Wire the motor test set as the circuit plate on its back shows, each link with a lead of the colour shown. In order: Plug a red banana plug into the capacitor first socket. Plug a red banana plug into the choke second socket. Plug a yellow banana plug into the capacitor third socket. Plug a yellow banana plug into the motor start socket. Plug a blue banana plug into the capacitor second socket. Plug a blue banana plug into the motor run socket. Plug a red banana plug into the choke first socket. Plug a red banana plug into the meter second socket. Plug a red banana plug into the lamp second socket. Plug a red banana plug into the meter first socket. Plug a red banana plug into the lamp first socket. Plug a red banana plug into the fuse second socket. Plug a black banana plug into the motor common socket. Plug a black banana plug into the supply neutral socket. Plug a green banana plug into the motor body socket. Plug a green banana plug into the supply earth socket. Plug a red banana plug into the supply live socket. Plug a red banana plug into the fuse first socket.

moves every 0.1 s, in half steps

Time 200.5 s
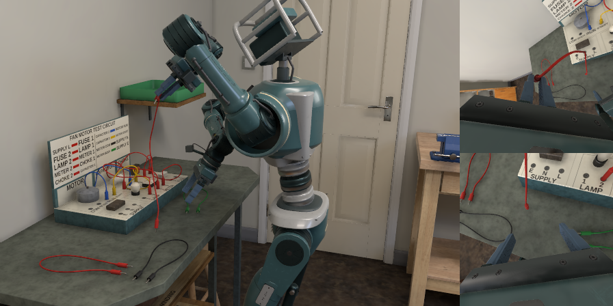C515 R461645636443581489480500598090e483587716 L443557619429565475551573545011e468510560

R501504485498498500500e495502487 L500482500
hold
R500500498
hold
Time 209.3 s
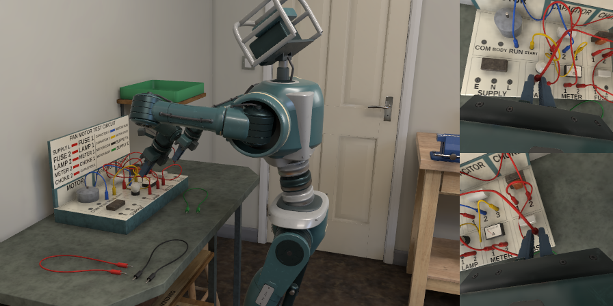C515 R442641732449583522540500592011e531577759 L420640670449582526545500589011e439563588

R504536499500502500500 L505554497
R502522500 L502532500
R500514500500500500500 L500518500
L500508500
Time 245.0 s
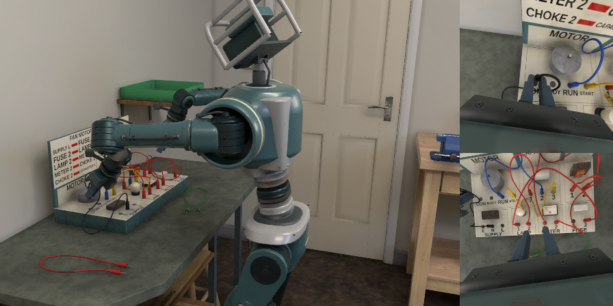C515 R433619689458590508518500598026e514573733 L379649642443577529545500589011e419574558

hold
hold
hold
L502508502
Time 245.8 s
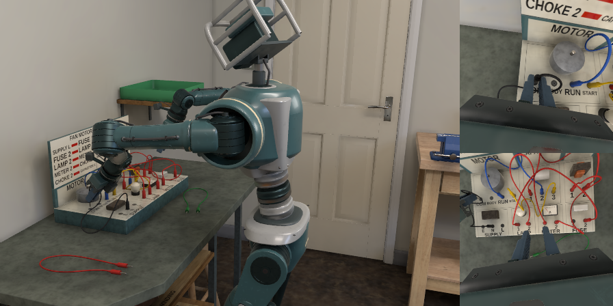C515 R433619689458590508518500598026e514573733 L379652642443577529545500589011e419576559

L500510500
L500508498
L500506498
L500506500
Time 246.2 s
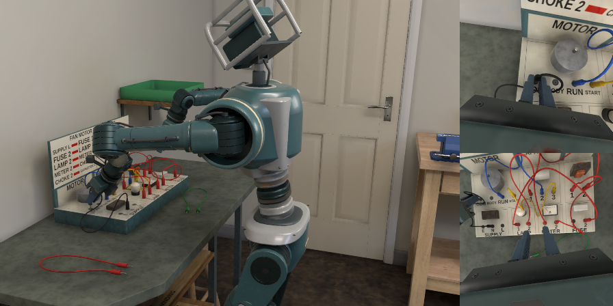C515 R433619689458590508518500598026e514573733 L379654642443577529545500589011e419577559

L501506504
L500506502
L500506500
hold
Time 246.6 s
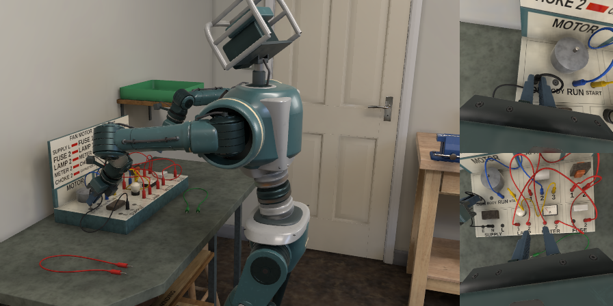C515 R433619689458590508518500598026e514573733 L379655642443577529545500589011e419578560

hold
hold
L500510500
L500516498
L500522498e502506508
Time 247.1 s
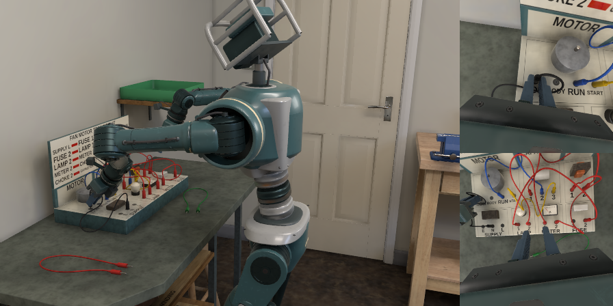C515 R433619689458590508518500598026e514573733 L379656642443577529545500589011e419579560

L500524500
L500524500
L500530498
L500524498
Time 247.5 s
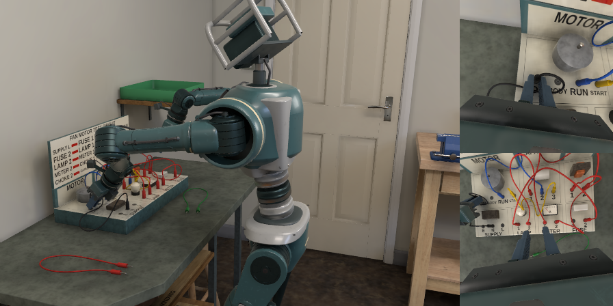C515 R434619689458590508518500598026e514573733 L379658642442576529545500589011e420580561

hold
hold
L500514498
L500506498
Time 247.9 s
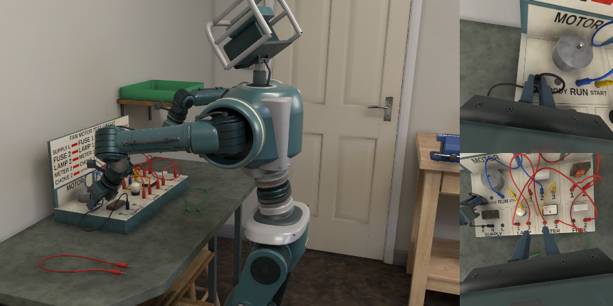C515 R433619689458590508518500598026e514573733 L379658642442576529545500589011e420580561

L500500498
L500496500
hold
hold
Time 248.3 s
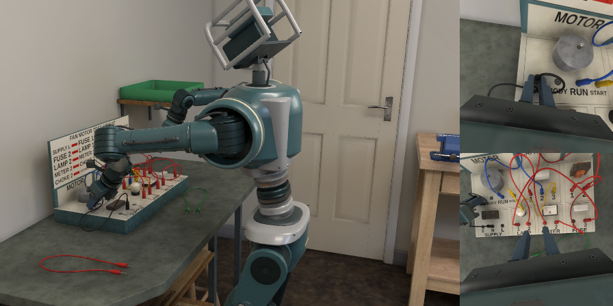C515 R433619689458590508518500598026e514573733 L379658642443577529545500589011e420580561

L500496498500500500514
hold
hold
hold
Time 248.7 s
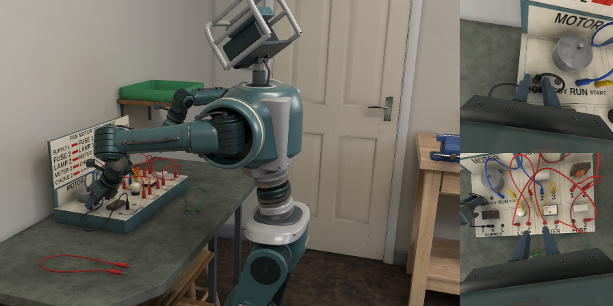C515 R433619689458590508518500598026e514573733 L379657642443577529545500589025e420579560

L502496500
L505488497
L515474493
L524460487500500498500
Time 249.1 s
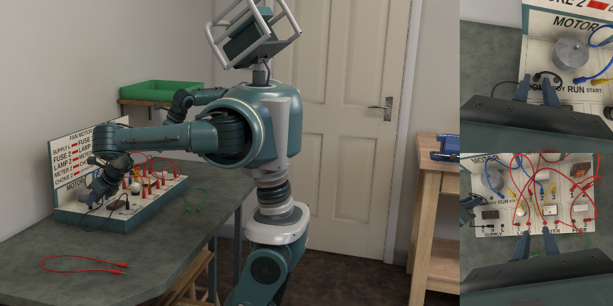C515 R433619689458590508518500598026e514573733 L381654641443577529545500589025e419578559

L530446477e494458471
L531440463497500497500e492448457
L532436448496500493500e498446443
L532434433496500491500e501448432
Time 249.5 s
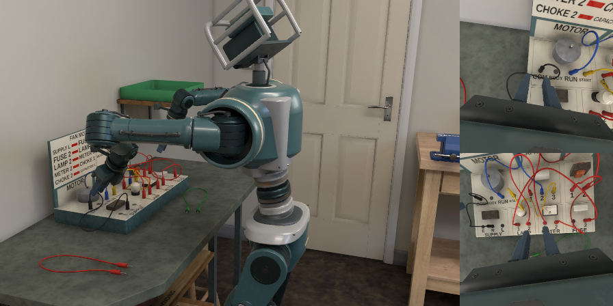C515 R433619689458590507518500598026e514573733 L388641632446580528545500589025e418568550

L532436423494500489500e507446423
L532438415493498487500e514448415
L534442411493498487500e520454416
L535448408493500485500e527460410
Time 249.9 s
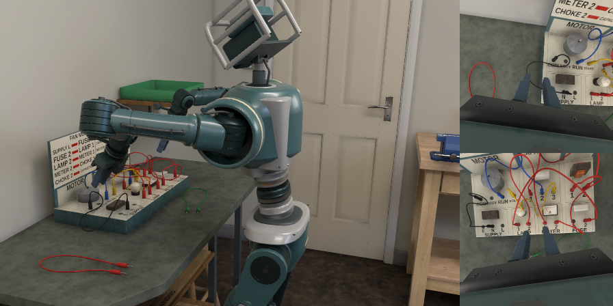C515 R433619689458590507518500598026e514573733 L395628614453585524545500589025e421557532

L537456408493500485500e533468409
L535460408493498485500e538476412
L530468424493498487500e534484431
L521480446496500491500e527490453
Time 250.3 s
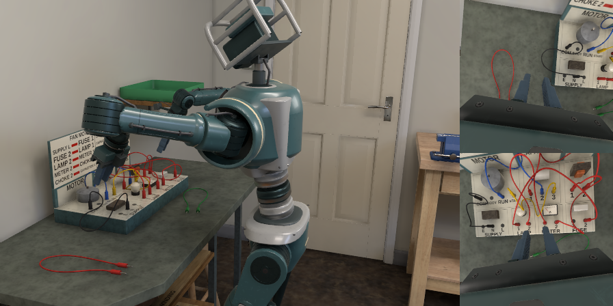C515 R433619689458590508518500598026e514573733 L401620597461590520544500590025e428552515

L512490471497500495500e515496474
hold
hold
hold
hold
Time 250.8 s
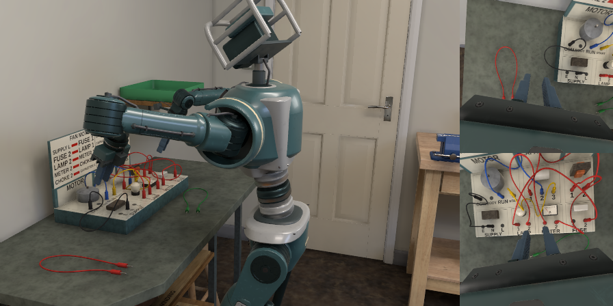C515 R433619689458590508518500598026e514573733 L402619595462591519544500590025e430551512

B500500499
B499501490
B498503474
B497505455
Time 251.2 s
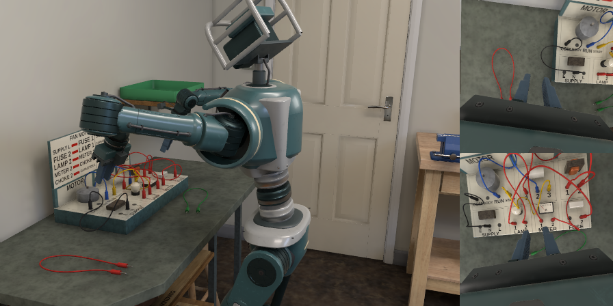C515 R438619693458590510523500597026e519573733 L402619600463591521549500587025e427551514

B497507442
L500500500 B497507438
B497507440
B497506450
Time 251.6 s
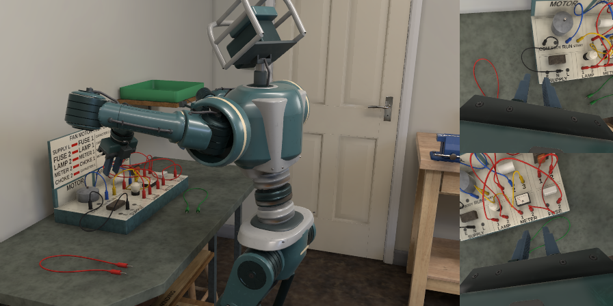C515 R456619703461590517540500592026e542573729 L405619618467591527563500578025e414551529

B497504465
B499502483
hold
hold
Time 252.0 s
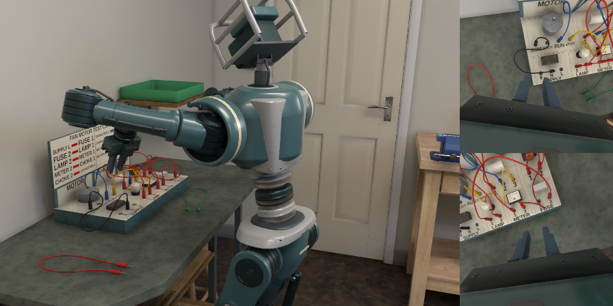C515 R461619705461590518544500590026e551573726 L406619623468591528567500575025e410551535

hold
hold
R503504495495504497524
R504512489487510495500
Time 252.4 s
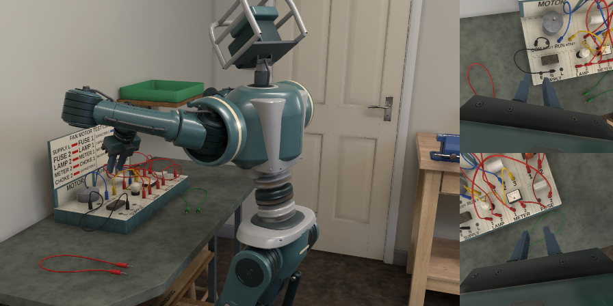C515 R461620705463591517545502589034e550573726 L406619623468591528567500575025e410551535

R507522478475522487500
R512530471465530481500
R514536462458536478500
R516538460456538477500
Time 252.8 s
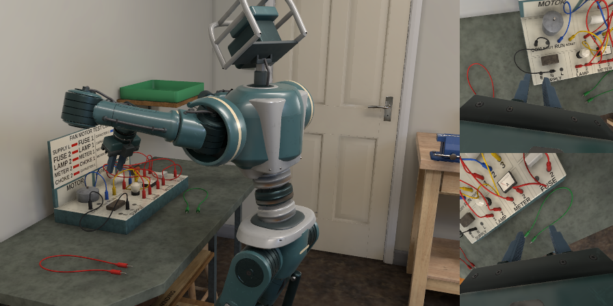C515 R464626698477597499565516574050e547575726 L406619623468591528567500575025e410551535

R516538460456538475500
R514538460454536475500
R512538462452534476500
R512536462452532476500
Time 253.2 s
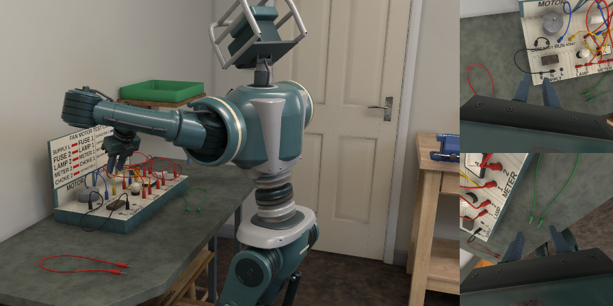C515 R467634690491595469585523547050e544580725 L406619623468591528567500575025e410551535

R510536463450530476500
R508536463448528479500
R507538466448526479500e501530494
R508540470450524476500
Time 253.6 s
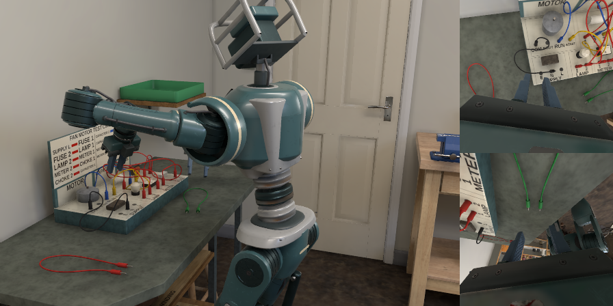C515 R468642682496578437596521520050e544587724 L406619623468591528567500575025e410551535

R507544474454520475500
R507550478458518475500
R506554482464514475500
R505554487470510476500
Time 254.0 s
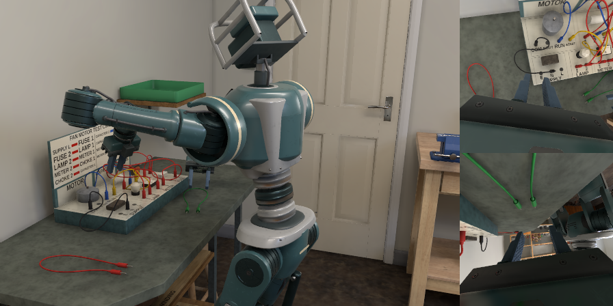C515 R469652678500556417600506504050e541596721 L406619623468591528567500575025e410551535

R503542493482506483500
R502528498492504490500
R502514500497502497500
hold
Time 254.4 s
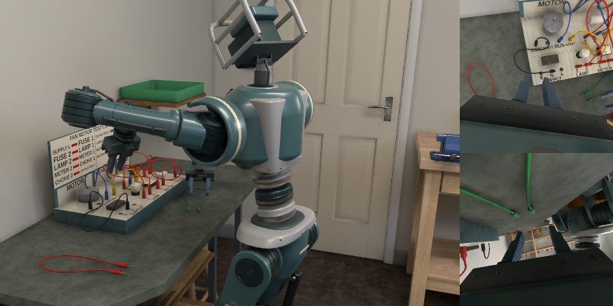C515 R470658677501550413600500502050e538601719 L406619623468591528567500575025e410551535

hold
hold
R499504494500500500472
R499512488
R500524480
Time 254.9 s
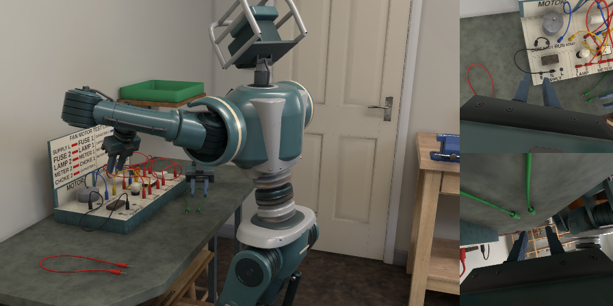C515 R470659676501550413600500502033e538601719 L406619623468591528567500575025e410551535

R500534473
R499542476
R500542482
R500536492e488512492
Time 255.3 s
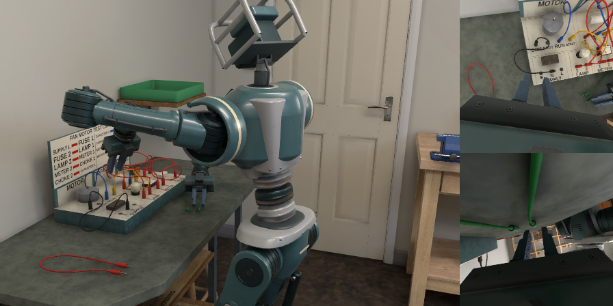C515 R470667671501550413600500502022e536606716 L406619623468591528567500575025e410551535

R499528496
R500518500
R500510500
hold
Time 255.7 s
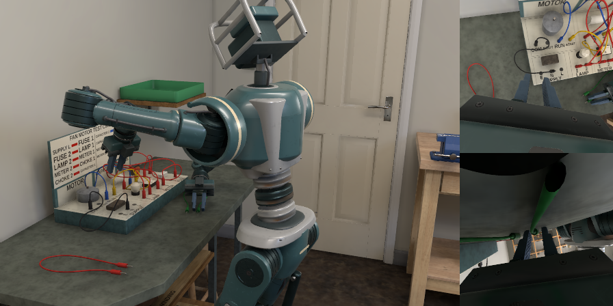C515 R470670671501550413600500502022e535607715 L406619623468591528567500575025e410551535

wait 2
R498502500 L500500500500500500540
R496502501502500500478 L500500500500500500540
L500500500500500500540
L498500500500500500540
